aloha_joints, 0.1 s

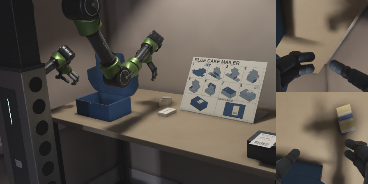R joints -2 22 95 50 -106 97, 605 -104 957, 17 14 -97, 18 -98 -11, 86, tips 0 -52 146, 12 51 147, -12 51 147. L joints -10 -22 136 -50 -99 -75, 395 279 927, 47 13 -87, -18 98 5, 24, tips 0 21 129, 12 -20 130, -12 -20 130. Torso joints 633. Base. Camera -965 -1370 1423, 74 62 -26, 63 -77 -7
[-0.178, -0.376, 2.373, -0.881, -1.733, -1.309, 0.19, 0.000, 0.021, 0.129, 0.012, -0.020, 0.130, -0.012, -0.020, 0.130, -0.032, 0.389, 1.666, 0.871, -1.854, 1.700, 0.68, 0.000, -0.052, 0.146, 0.012, 0.051, 0.147, -0.012, 0.051, 0.147, 0.633, 0.000, 0.000, 0.000]

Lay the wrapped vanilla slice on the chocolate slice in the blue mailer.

[-0.178, -0.377, 2.374, -0.882, -1.733, -1.308, 0.19, 0.000, 0.020, 0.129, 0.012, -0.020, 0.130, -0.012, -0.020, 0.131, 0.016, 0.505, 1.326, 0.805, -1.807, 1.437, 0.68, 0.000, -0.052, 0.146, 0.012, 0.051, 0.147, -0.012, 0.051, 0.147, 0.633, 0.000, 0.000, 0.000]
